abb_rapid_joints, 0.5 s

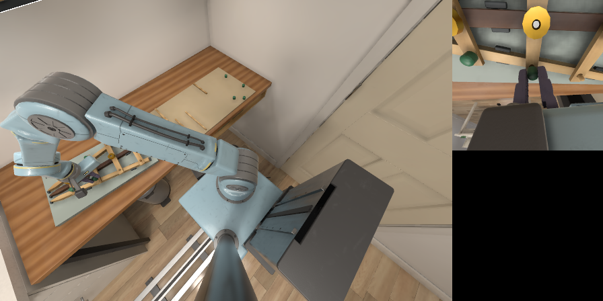R joints -36 49 12 86 -27 54 31, 491 402 940, 1 0 -100, 12 -99 0, 15. Torso joints 579. Base. Camera -17 140 1545, 30 -32 -90, -72 -69 0
MoveAbsJ [-35.9,49.1,11.9,85.5,-27.2,54.2,31.4], vmax, fine, tool0;
g_MoveTo 15.3;
Set_torso [579.4];
Set_base [0.0,0.0,0.0];

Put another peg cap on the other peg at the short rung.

MoveAbsJ [-36.0,49.9,11.8,85.6,-27.1,53.2,31.9], vmax, fine, tool0;
g_MoveTo 0.0;
Set_base [0.0,0.1,0.0];
